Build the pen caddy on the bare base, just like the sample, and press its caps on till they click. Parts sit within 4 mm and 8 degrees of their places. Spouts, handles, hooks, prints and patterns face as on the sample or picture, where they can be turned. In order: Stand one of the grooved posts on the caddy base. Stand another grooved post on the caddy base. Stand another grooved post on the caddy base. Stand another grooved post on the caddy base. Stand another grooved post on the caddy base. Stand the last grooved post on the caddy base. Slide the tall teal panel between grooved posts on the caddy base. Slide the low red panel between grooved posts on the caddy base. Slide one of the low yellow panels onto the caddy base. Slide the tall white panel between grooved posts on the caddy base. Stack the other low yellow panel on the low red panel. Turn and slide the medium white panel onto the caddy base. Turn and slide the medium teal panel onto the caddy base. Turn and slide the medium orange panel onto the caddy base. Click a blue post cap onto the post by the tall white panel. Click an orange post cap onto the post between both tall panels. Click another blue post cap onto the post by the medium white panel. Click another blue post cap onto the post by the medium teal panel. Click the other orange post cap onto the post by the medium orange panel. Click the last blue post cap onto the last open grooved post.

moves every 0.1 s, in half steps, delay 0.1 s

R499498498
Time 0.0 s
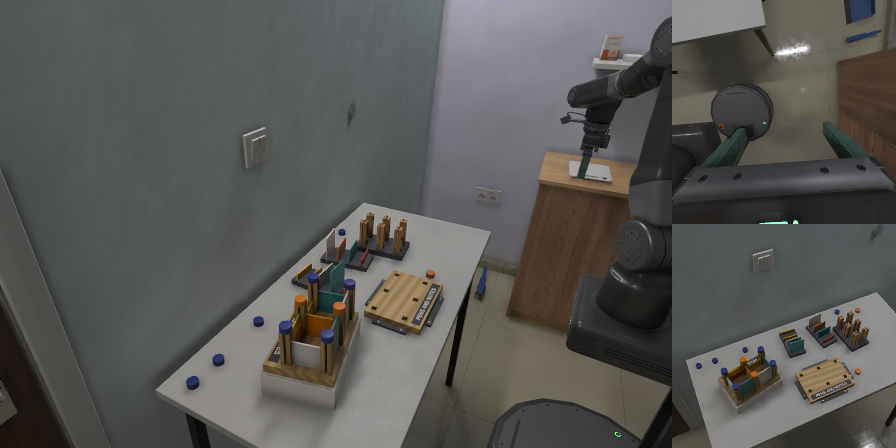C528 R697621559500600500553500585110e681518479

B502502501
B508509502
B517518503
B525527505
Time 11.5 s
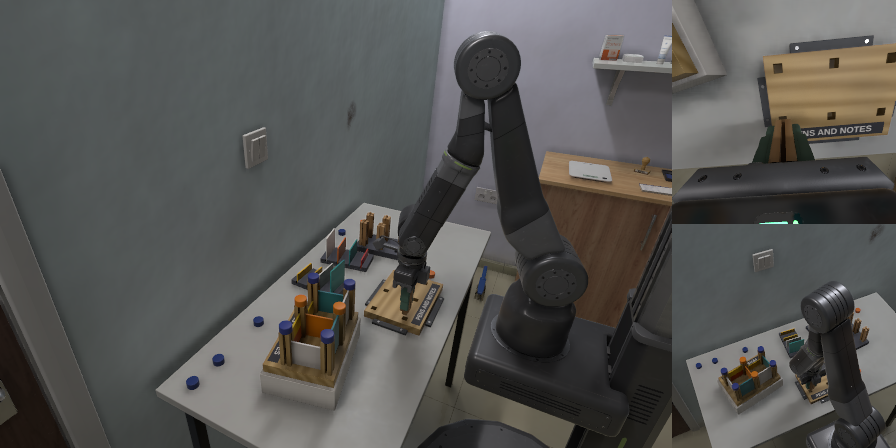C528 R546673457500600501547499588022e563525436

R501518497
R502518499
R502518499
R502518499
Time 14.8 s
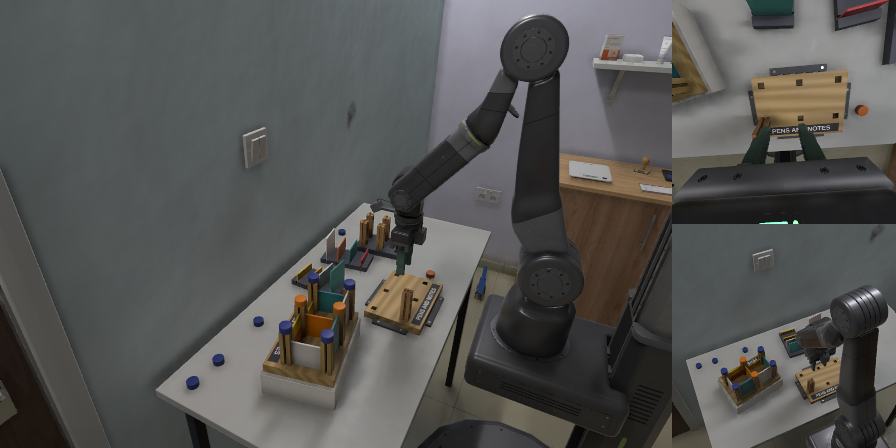C528 R544652476500600499546501589040e582518439

R490492605502496499500
R490494605
R492492604502496499500
R492492604
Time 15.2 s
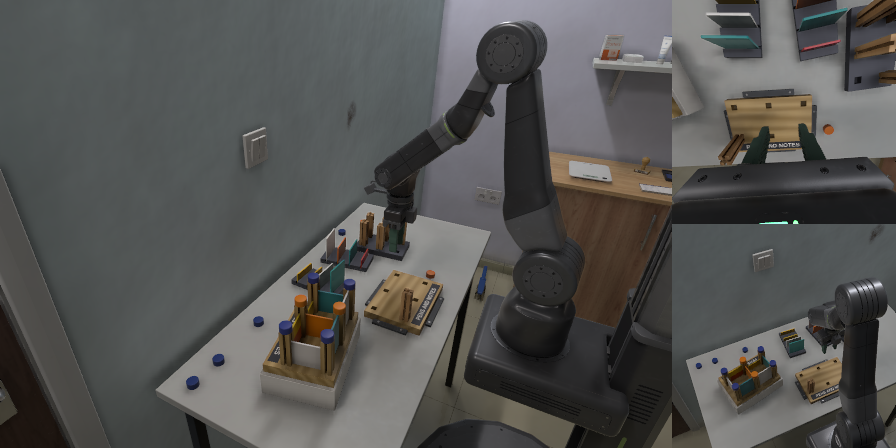C528 R542651497500600499544500590040e579521448

R491492603503498501500
R491492603501496502500
R493492602500496500500
R493494602
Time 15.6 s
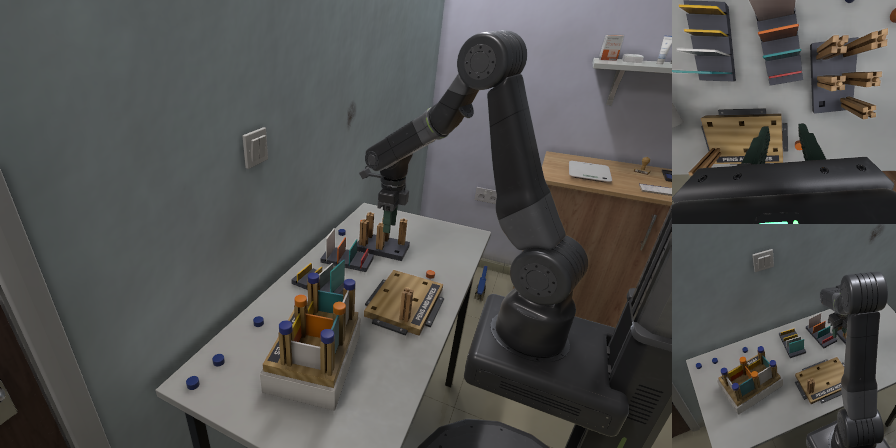C528 R540649520500600499541501591040e575526460

R491498596502498499500
R492504585
R494510563503498501500
R497516541
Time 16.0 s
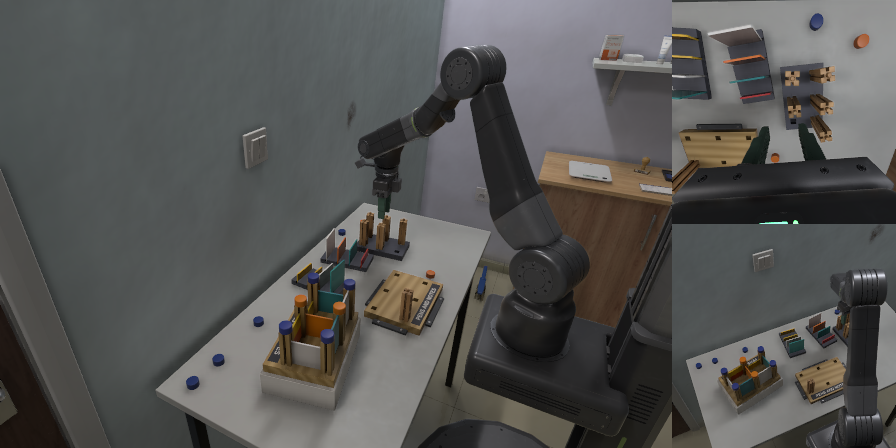C528 R538650542500600500540500592040e570534475

R500516519
R499512504
R501506497
hold
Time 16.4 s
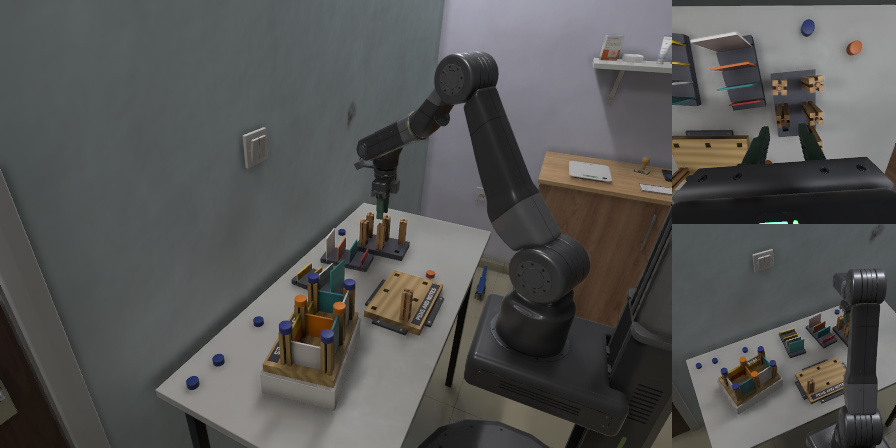C528 R538653544500600500540500592040e569537478

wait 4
R501498496
hold
R501498496
hold
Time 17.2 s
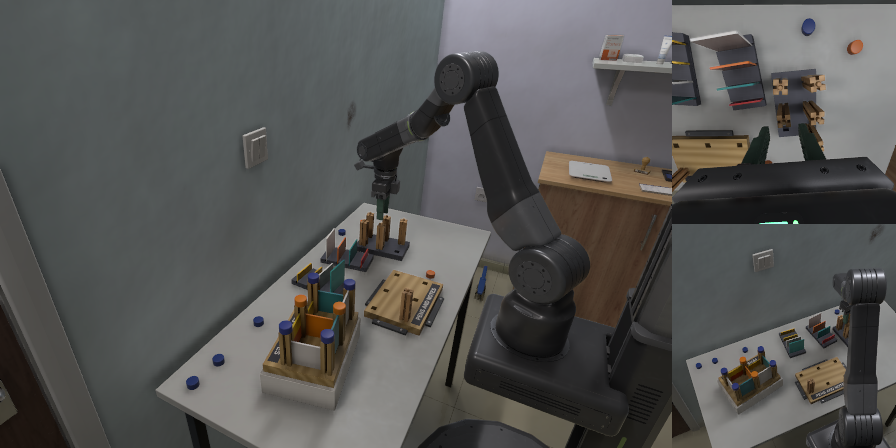C528 R538653544500600500540500592040e569536478

hold
R501510497
R501524497
R499548498
R499568498
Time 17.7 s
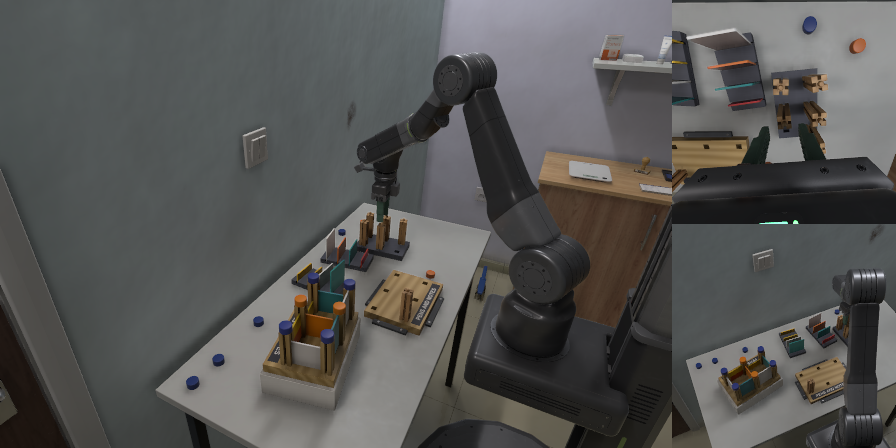C528 R538657544500600500540500592040e567539480

R501578497
R503576497500500500500
R503562497
R501544497
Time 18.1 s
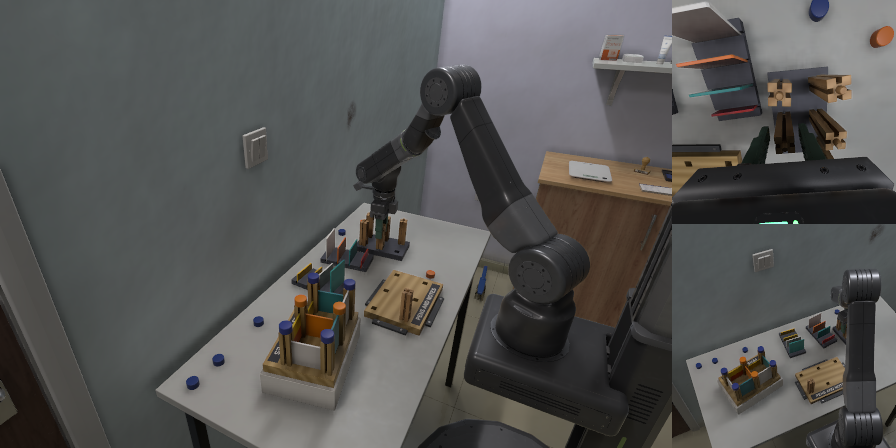C528 R538674544500600500540500592040e562547487

R499530498
R499520498
hold
R501500497
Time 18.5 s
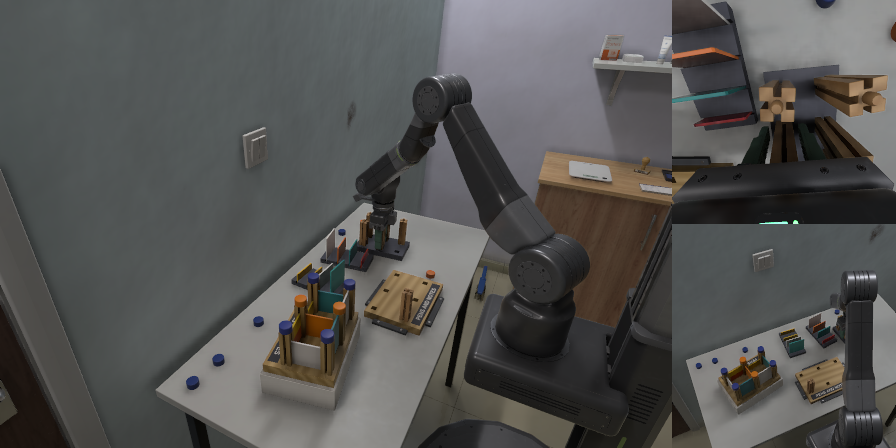C528 R538680544500600500540500592040e560550489

hold
hold
R502498499500500500460
hold
hold
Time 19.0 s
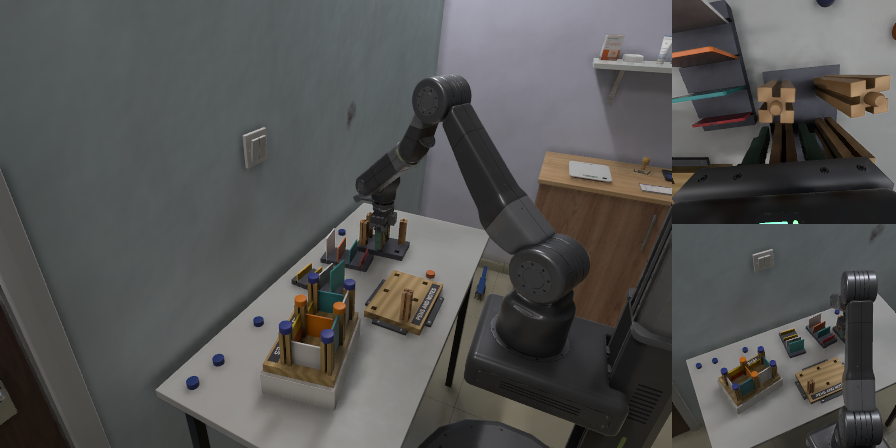C528 R538680544500600500540500592040e560550489

hold
hold
hold
hold
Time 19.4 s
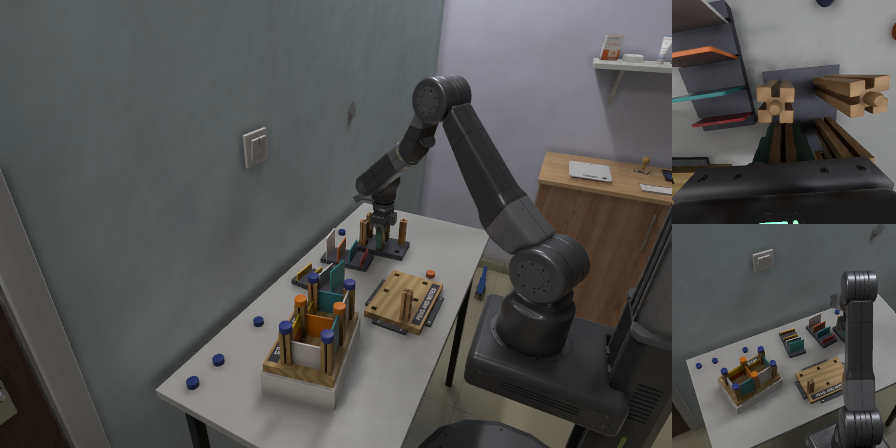C528 R538680544500600500540500592022e560550489

R499488498
R501476496
R501466489
R497462480
R493466454
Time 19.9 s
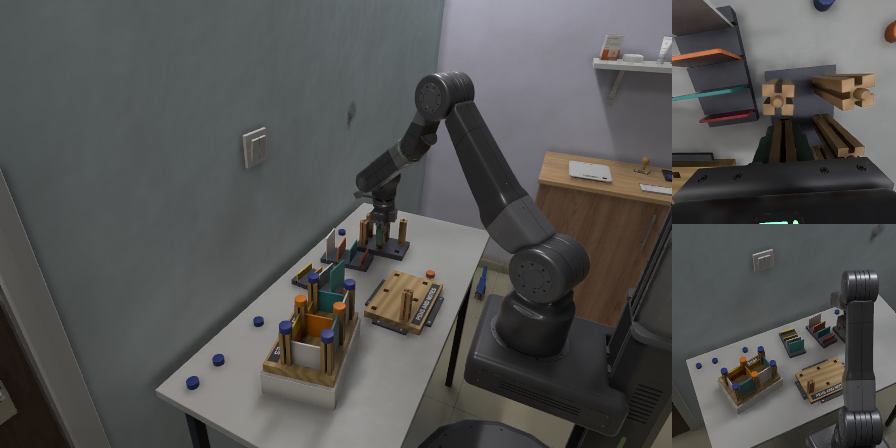C528 R538676543500600500540500592022e562547487

R490474429500502500500
R488482411500504500500
R487488401
R486490399500502500500
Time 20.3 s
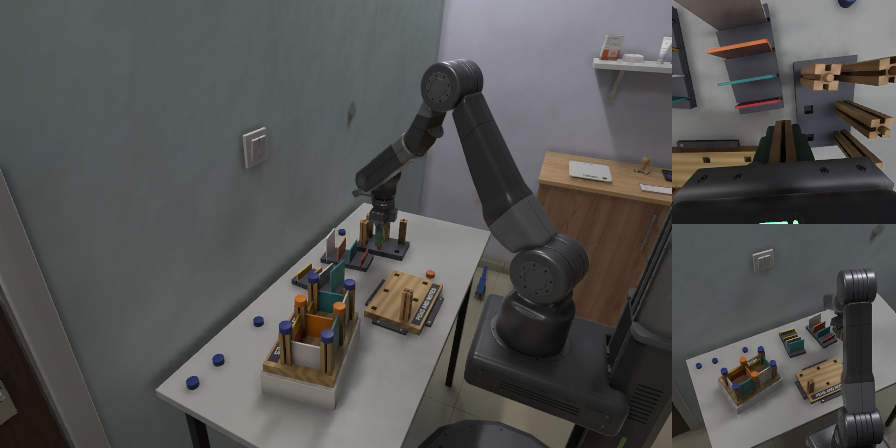C528 R535670527500600500541500591022e562538474

R486492399500504500500
R488492398498504501500
R488492398498504501500
R486494399
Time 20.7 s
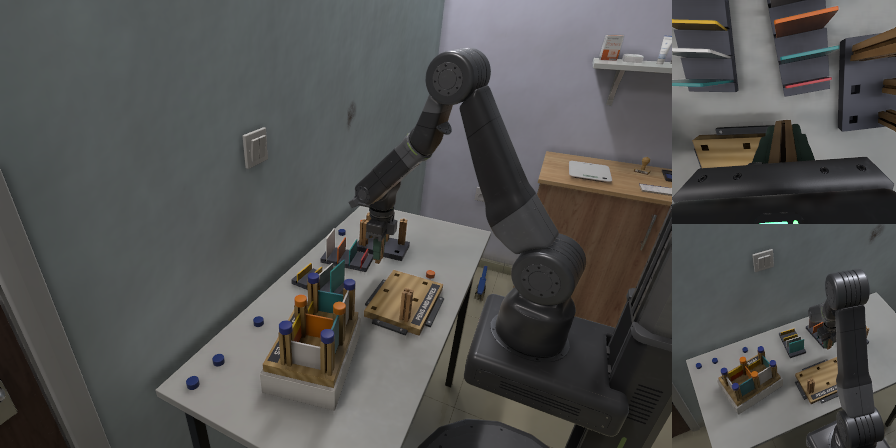C528 R532668505500600500544500590022e561532460

R486494397500502500500
R486496399500504500500
R489498400498504501500
R488502411
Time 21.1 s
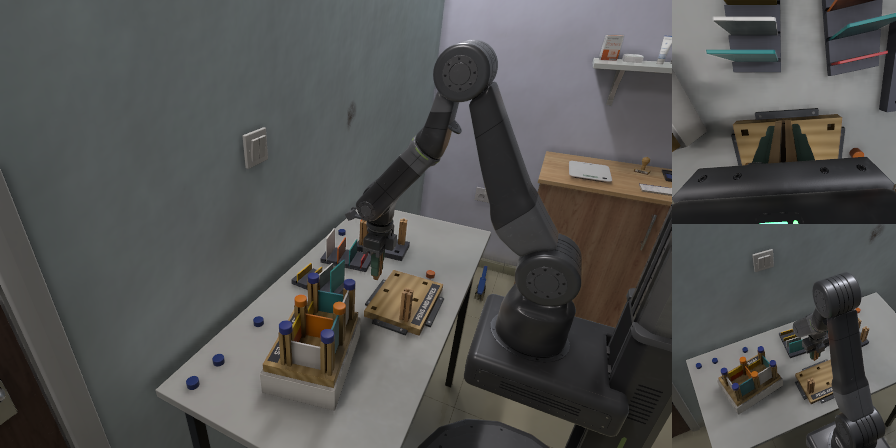C528 R529668482500600501546499589022e561528447

R490508423498502501500
R494514445
R496520465
R499522484
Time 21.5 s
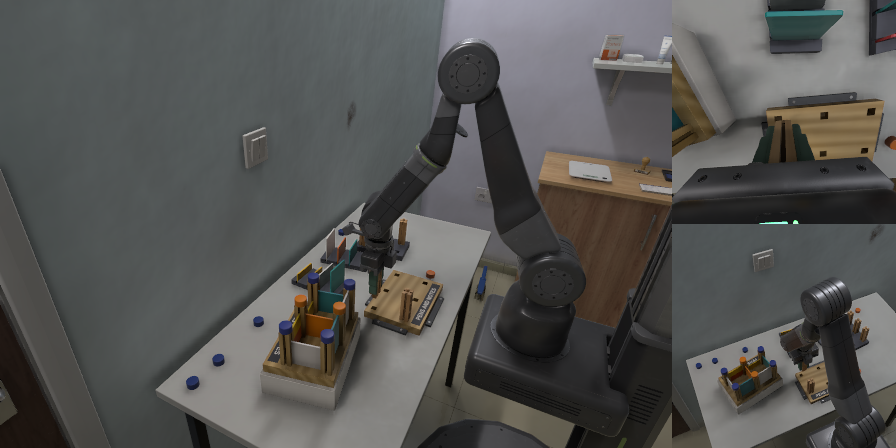C528 R527669468500600500547500588022e559528441

R501518496
R500510500
hold
hold
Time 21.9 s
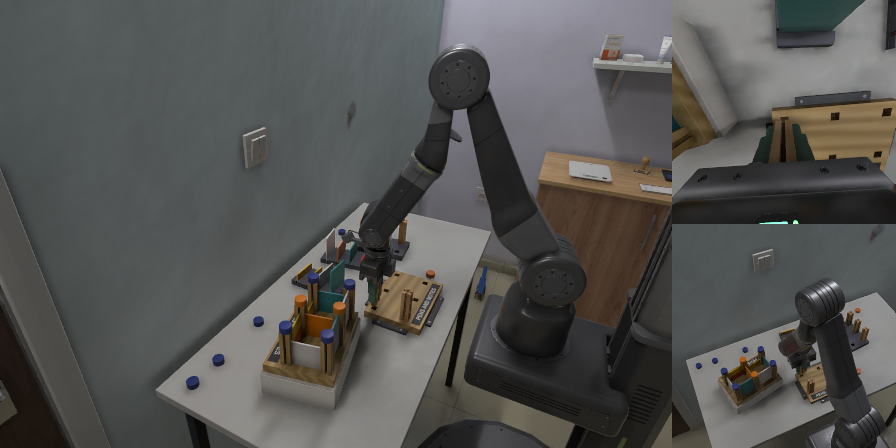C528 R527674466500600500547500588022e555530441

R503498501
hold
R502498499
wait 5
R503500501
hold
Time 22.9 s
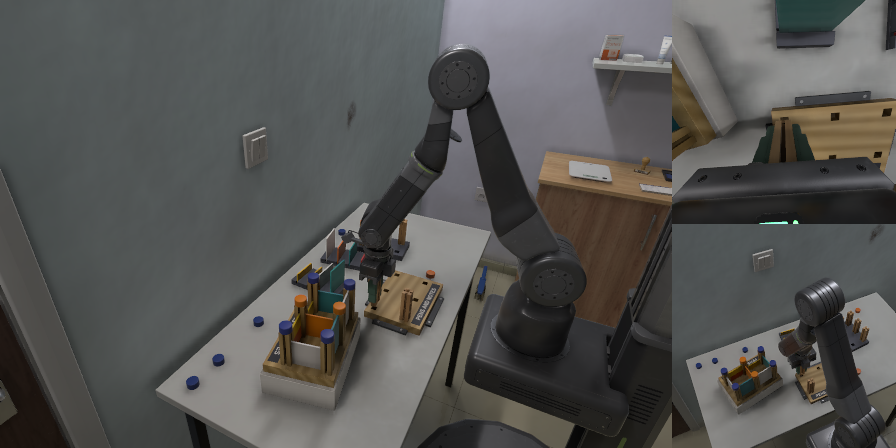C528 R527673466500600500547500588022e555530441

hold
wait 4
R502504499
R502512499
R502516499
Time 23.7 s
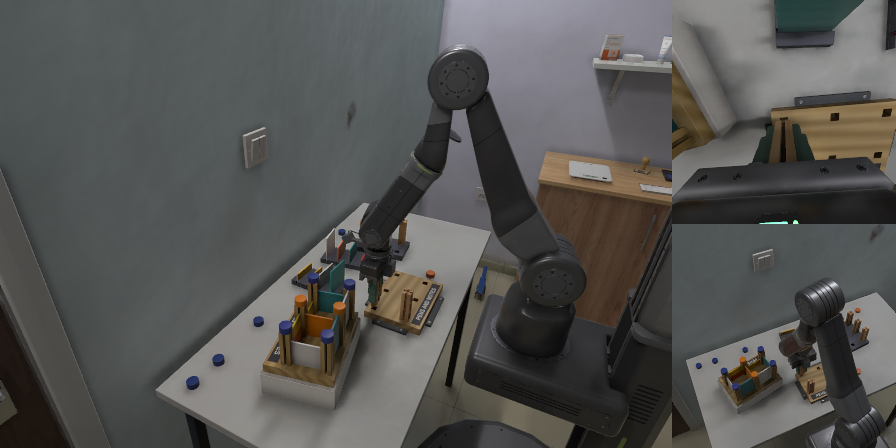C528 R527674466500600500547500588022e554531442

R502518499
R502518499
R502518499
R502522499
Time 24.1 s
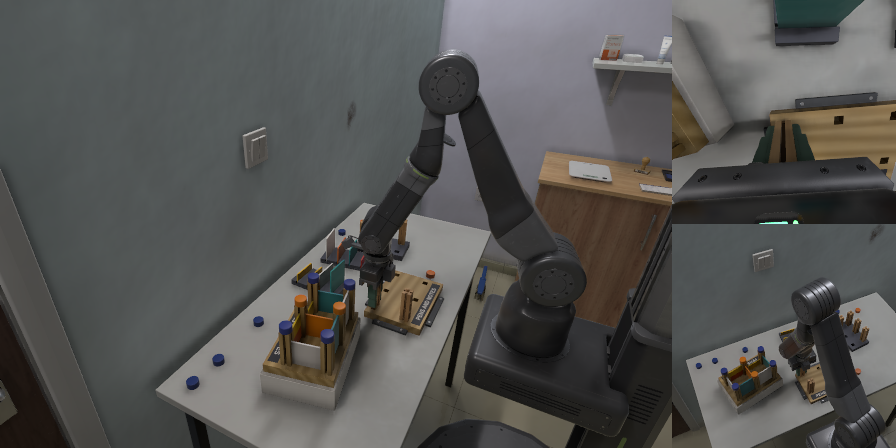C528 R527678466500600500547500588022e550533443

R502526499
R502524499
R502526499
R502528499
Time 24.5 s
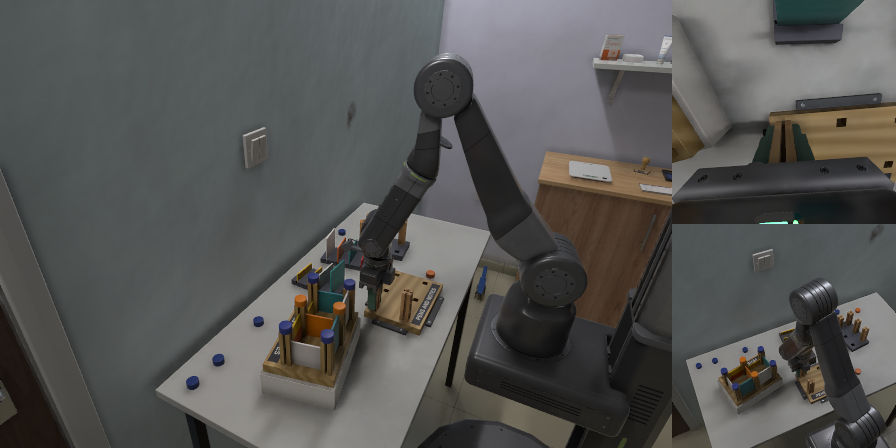C528 R527680466500600500547500588023e549534443

hold
hold
R502522499500502500518
R502514499
R502510499500500500500
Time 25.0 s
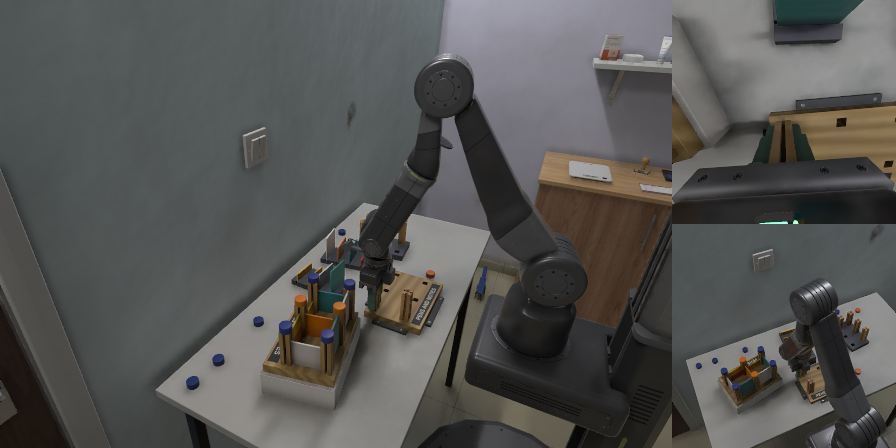C528 R527680466500600500547500588022e549534443

R502506499
R502504499
R500500500
R502498499
R502496499
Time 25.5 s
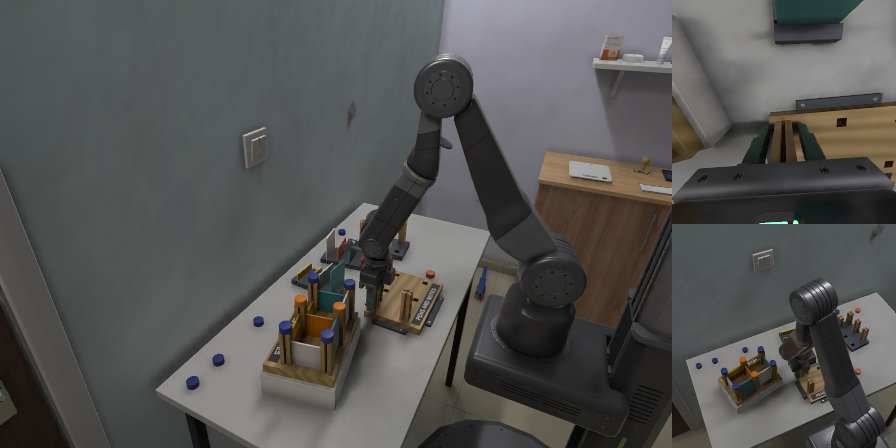C528 R527680466500600500547500588040e549534443

R502486499
R500470500
R502444499
R503424501
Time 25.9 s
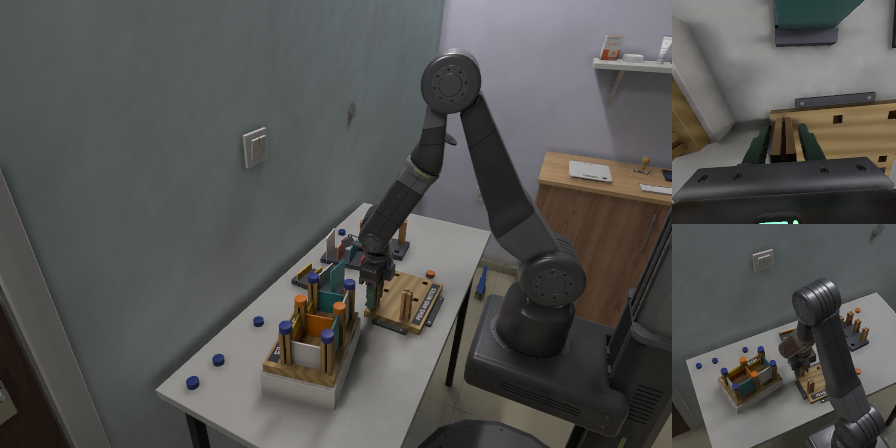C528 R527673466500600500547500588040e556530441

R503420501
R501426504
R507444519
R516462539
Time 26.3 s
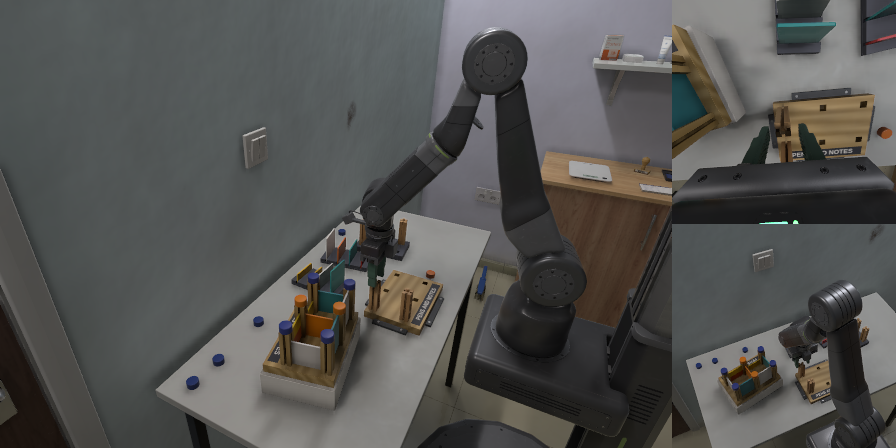C528 R527657468500600500547500588040e570522438

R525474567500496500500
R533480588500492500500
R536484598500492500500
R537488600502494499500
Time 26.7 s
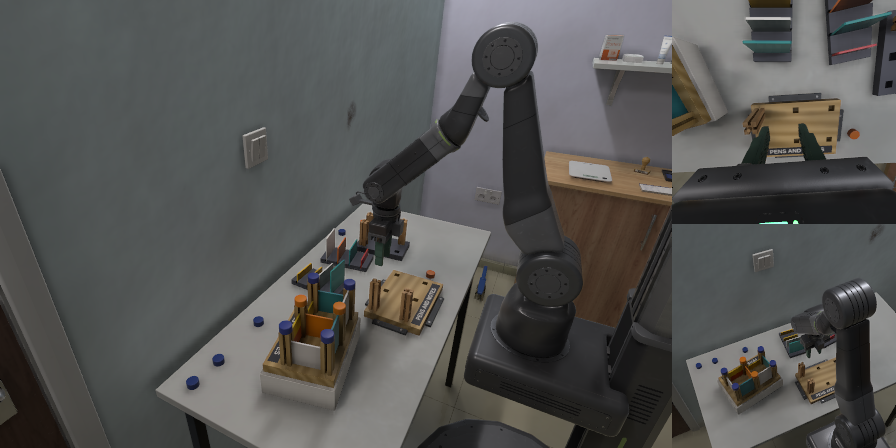C528 R533653483500600499544501590040e574521443

R537490600502494499500
R537492600502492499500
R537492601502492499500
R537492601500492500500
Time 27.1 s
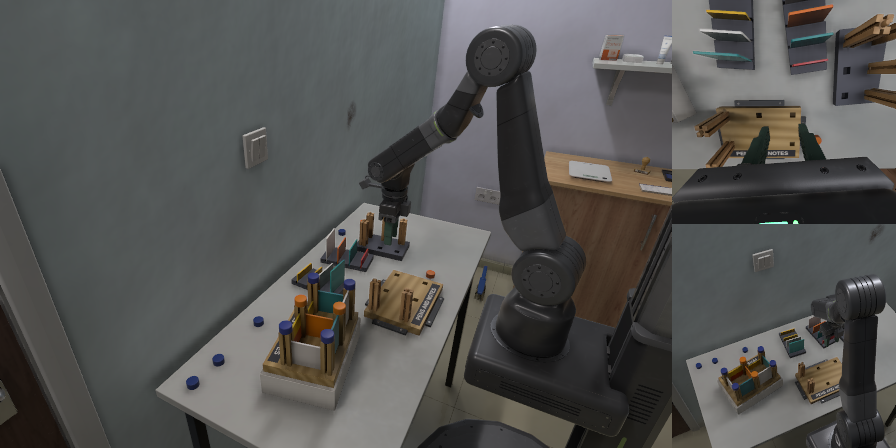C528 R542650508500600500539500592040e576523456

R537492600500492500500
R537492600502492499500
R537492600502494499500
R536494598502494499500
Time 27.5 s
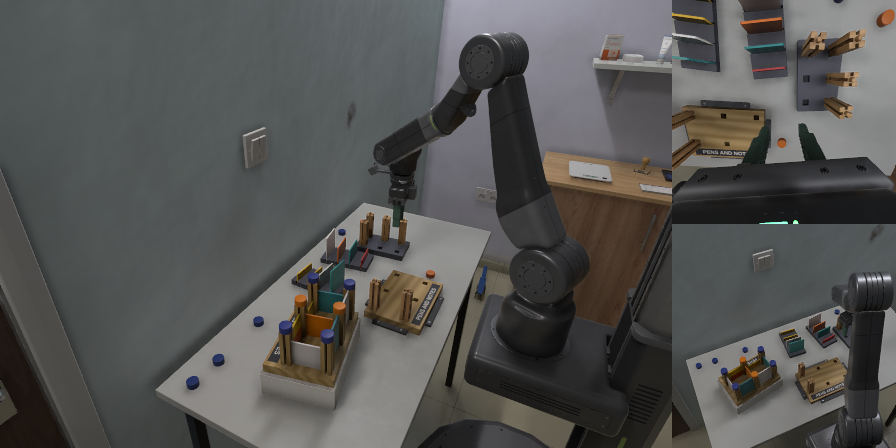C528 R550648531500600499533501594040e578528468

R534498592502492499500
R531502583502494499500
R524510564
R516516541502498499500
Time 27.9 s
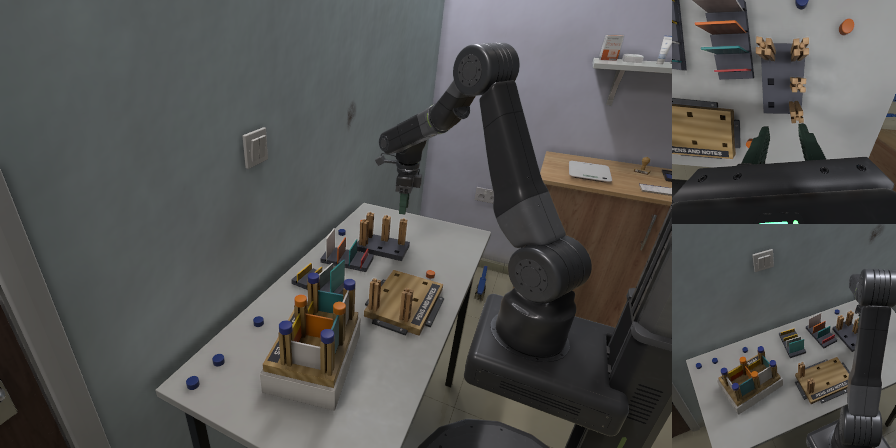C528 R556649549500600500529500596040e578534480

R508516518
R503512503
R499506498500500500500
R499502496
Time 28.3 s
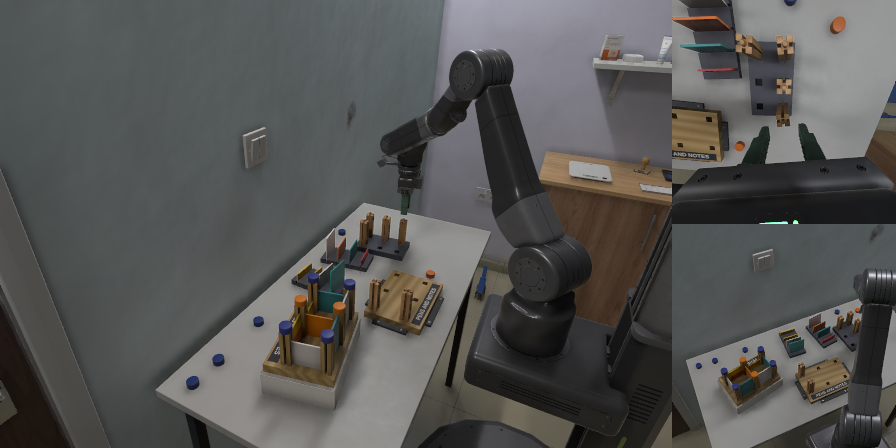C528 R557652552500600500529500596040e578535482

hold
hold
R501498497
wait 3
R501498496
hold
R501498496
hold
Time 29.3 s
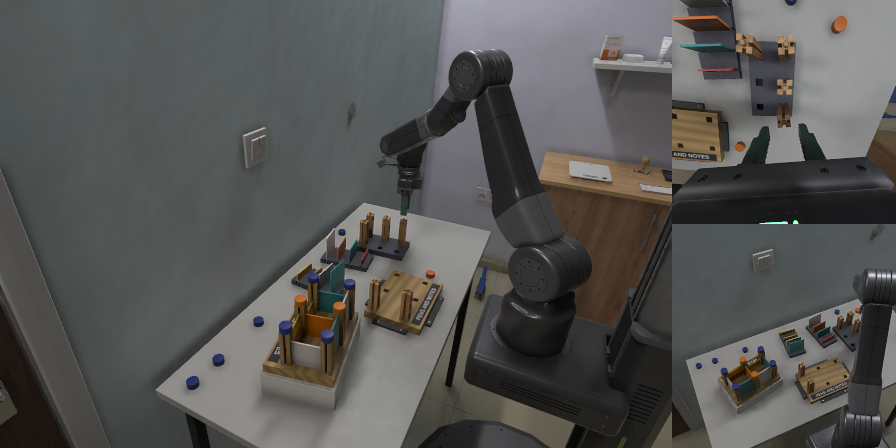C528 R557653552500600500529500596040e578536483

hold
R501508497
R501524497
R501548497
R501568496
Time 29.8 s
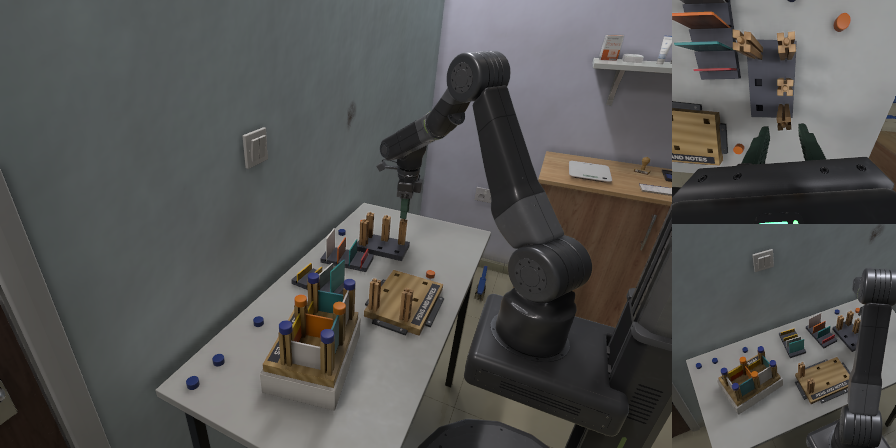C528 R557657552500600500529500596040e577537484

R501578497
R501576497
R501560497
R501542497
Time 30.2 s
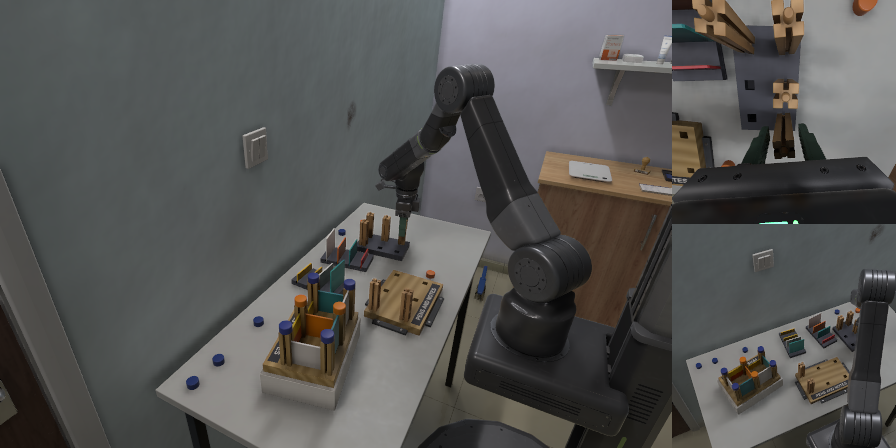C528 R557675552500600500529500596040e572546493

R501528497
R499520498
R499510498
hold
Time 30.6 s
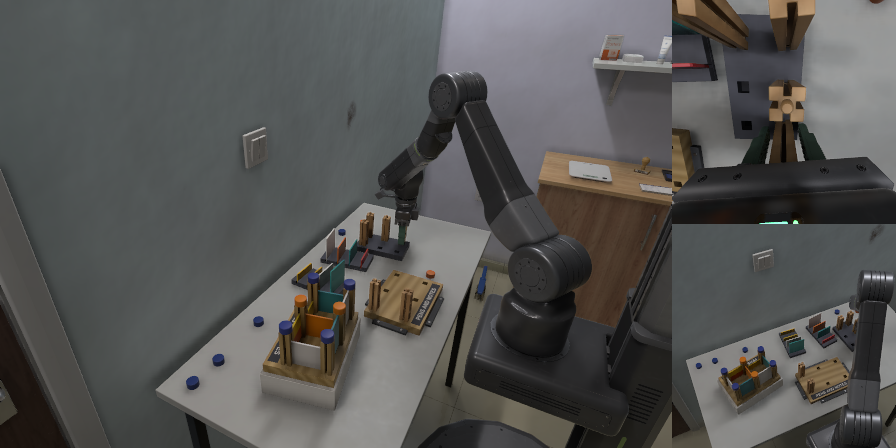C528 R557680551500600500529500596040e571549495

hold
R501496497500500500460
hold
hold
hold
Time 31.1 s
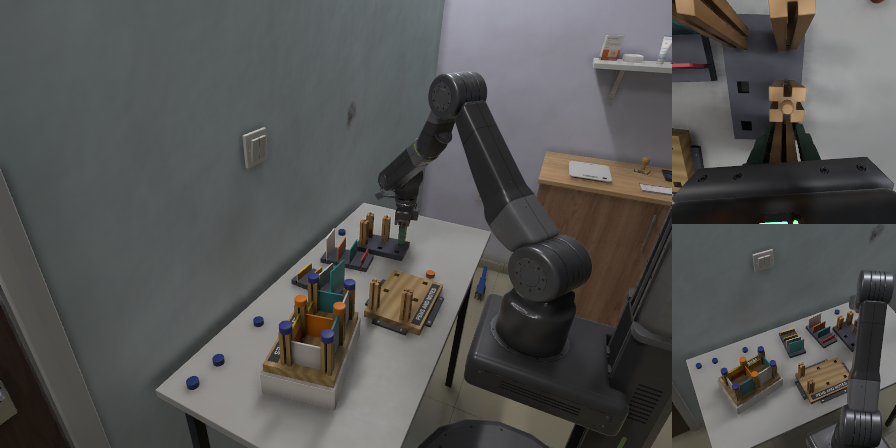C528 R557680551500600500529500596023e571549495

hold
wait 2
R501486497
R501472496
R500464487
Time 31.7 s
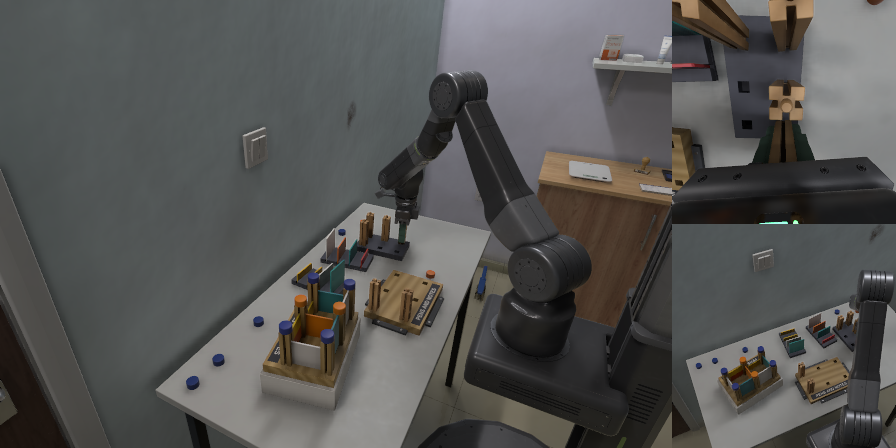C528 R557677552500600500529500596023e571547494

R500464470
R499468443500504500500
R500474415500508500500
R498482397500508500500
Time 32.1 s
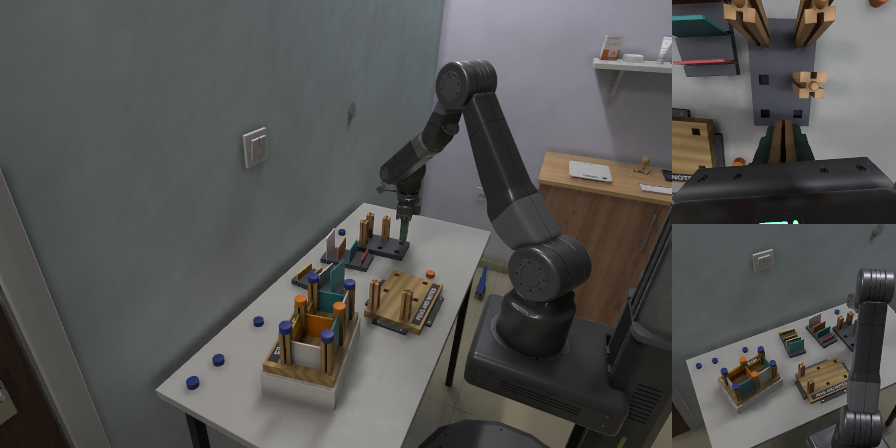C528 R557670540500600500531500595022e573539484

R500488390500508500500
R500490390500508500500
R499492388500508500500
R499492388498510501500
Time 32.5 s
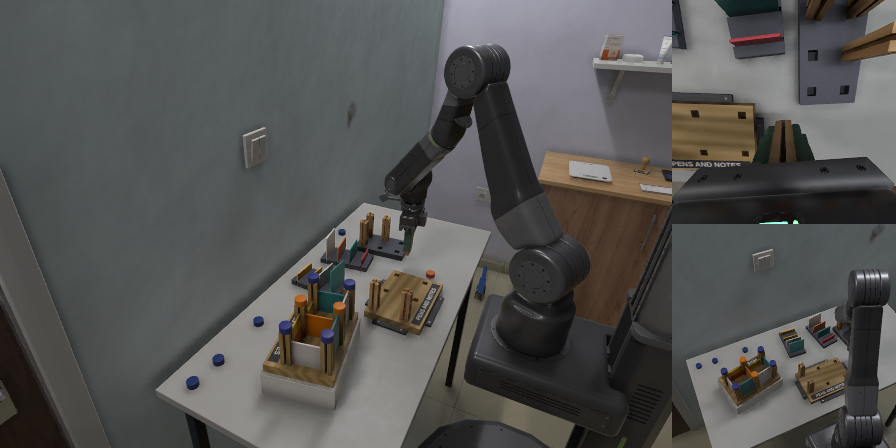C528 R556669516500600501537499593022e573531470

R500492390498510501500
R500494390498508501500
R500498390500508500500
R500500396500508500500
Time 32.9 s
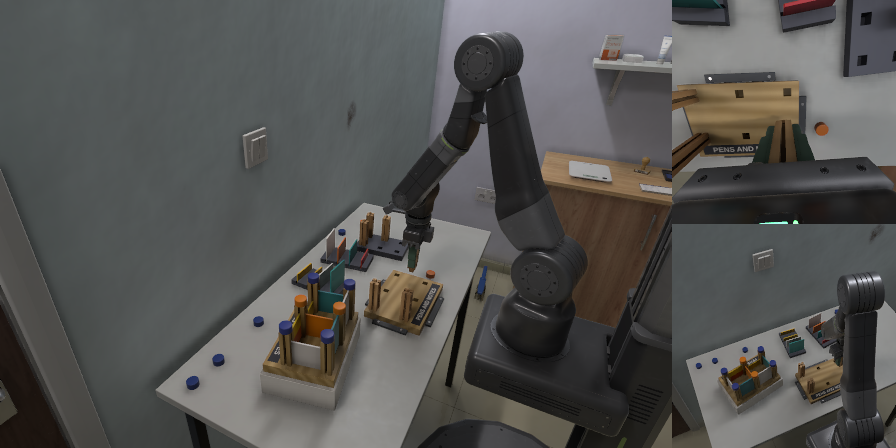C528 R556668492500600501544499590022e573525456

R500504407498508501500
R499514430
R499520456
R498522477
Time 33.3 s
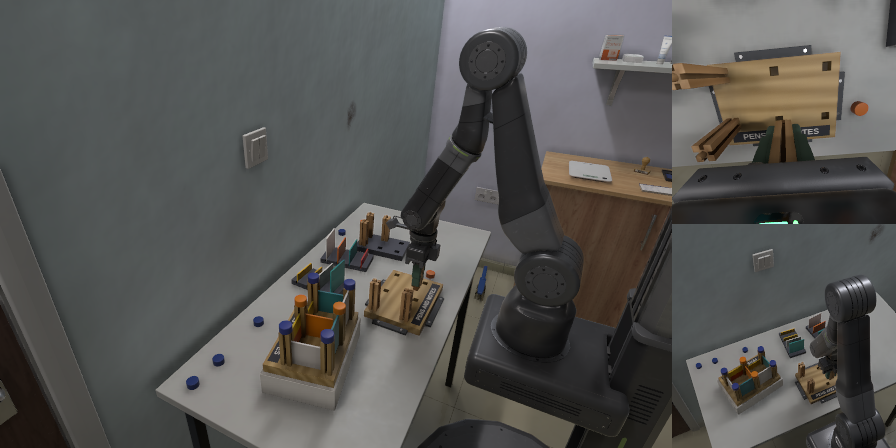C528 R556670476500600500547500588022e570524449

R500520494
R500514500
R500504500
hold
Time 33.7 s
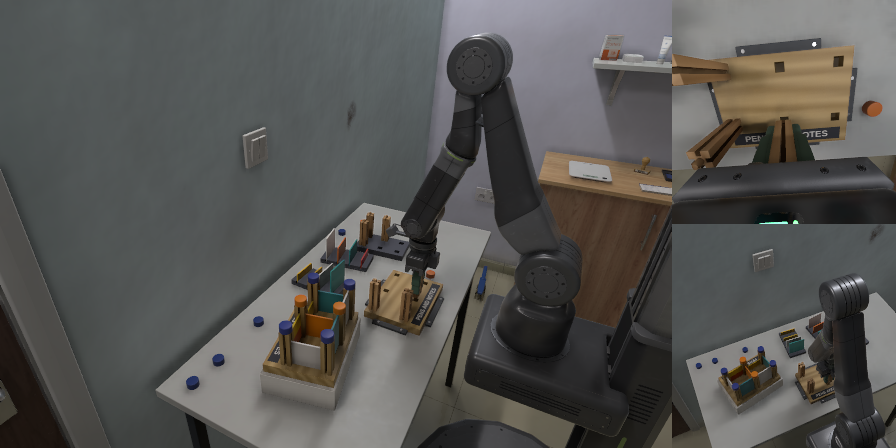C528 R556673475500600500547500588022e566526450

hold
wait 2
R501500502
hold
hold
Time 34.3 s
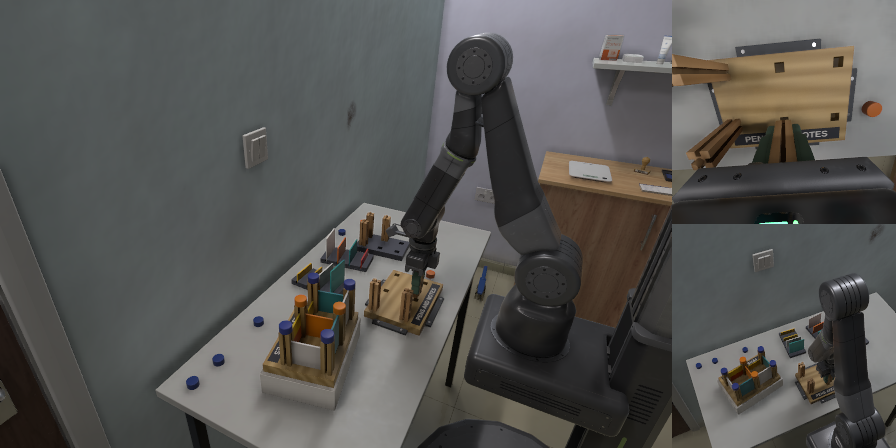C528 R556673475500600500547500588022e566526451

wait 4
R502506499
R502512499
R502516499
R502518499
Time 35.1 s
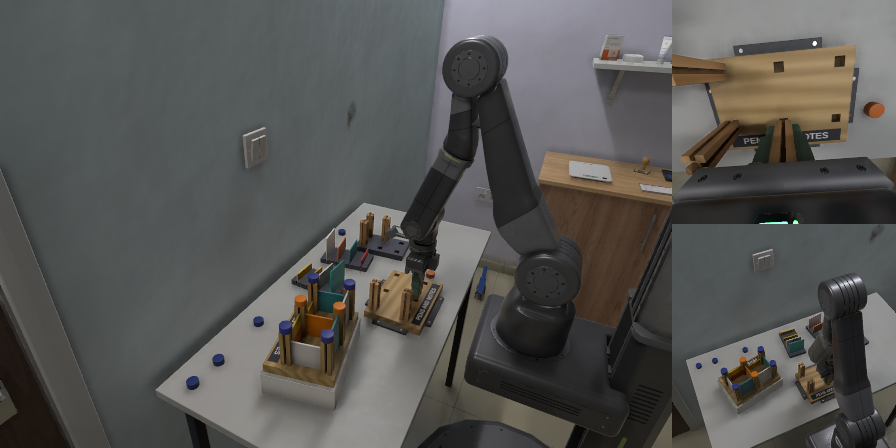C528 R556676475500600500547500588022e564528452

R502520499
R500520500
R500524500
R500526500
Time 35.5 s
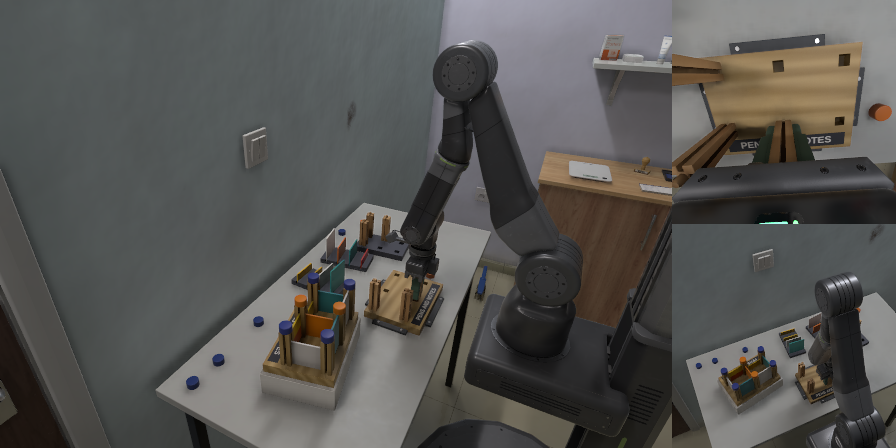C528 R556679475500600500547500588022e560530455

R500526500
R500500500
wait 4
R500500500500500500518
hold
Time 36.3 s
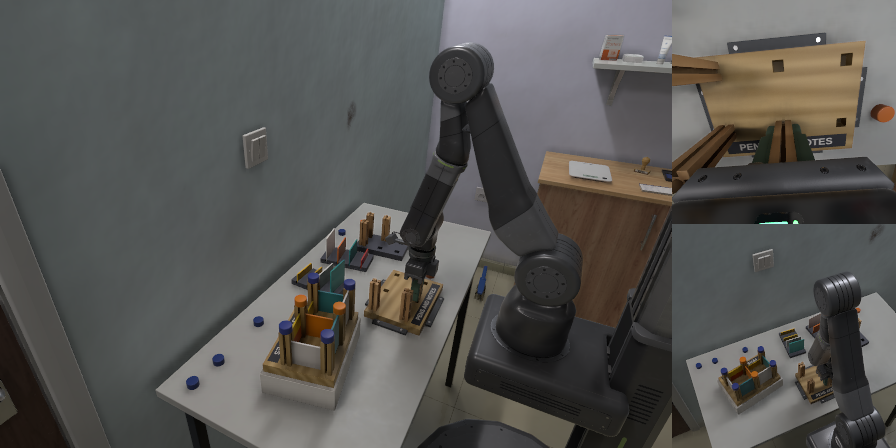C528 R556679475500600500547500588022e560531455

hold
hold
R502494499
R502484499
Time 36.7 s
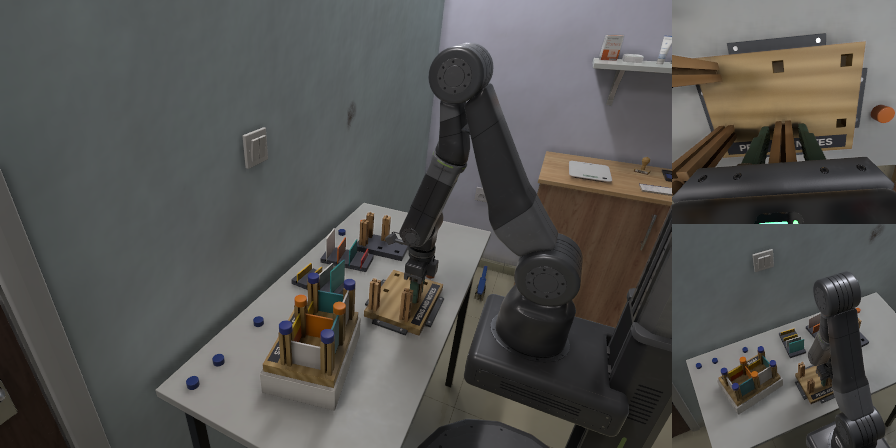C528 R556679475500600500547500588040e559531455

R502466499
R501440497
R501422497
R502420499
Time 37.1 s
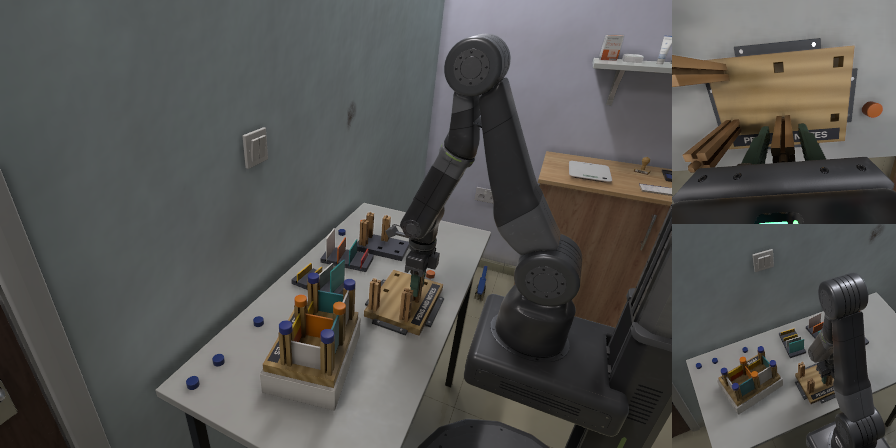C528 R556669475500600500547500588040e573522447

R498430507
R490448525
R480464547
R470476572
